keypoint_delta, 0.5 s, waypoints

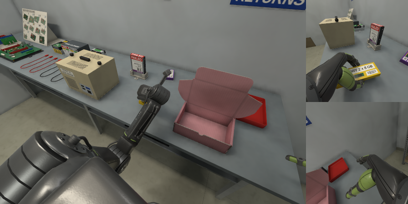R 450 379 167, -17 53 83, 98 -1 21, 96, tips 15 -12 123, 24 105 124, 6 106 125, -10 40 66, -22 39 59. L -15 478 541, 23 82 52, 87 7 -49, 45, tips 15 -15 124, 24 -75 125, 7 -75 125, -10 -41 57, -22 -41 52. Base. Head 38 45. Camera 542, 0 70 71, 100 0 0

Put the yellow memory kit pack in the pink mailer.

R500500499499500501499499501t500500500i499500500m500500500r500500500l500500500 L530470435520499454576501473t502487498i499507499m500506498r499499499l500499499 B500500500
